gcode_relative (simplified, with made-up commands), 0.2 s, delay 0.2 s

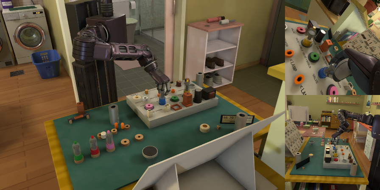R 485 -157 115, 0 1 -100, 100 -6 0, 18, tips 14 23 104, 19 52 105, 2 54 104, -8 37 47, -18 35 43. Base. Camera 965 -993 640, -51 71 -49, 83 56 -4

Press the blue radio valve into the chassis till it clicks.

G91 G1 X1.6 Y-5.1 Z1.5 A0.0 B0.0 C0.0 S32.9
M100 (thumb) -0.6 -10.1 -0.7
M100 (index) -0.2 11.0 0.0
M100 (middle) 0.8 10.3 0.2
M100 (ring) 0.0 -1.1 1.2
M100 (little) -0.2 0.0 1.0
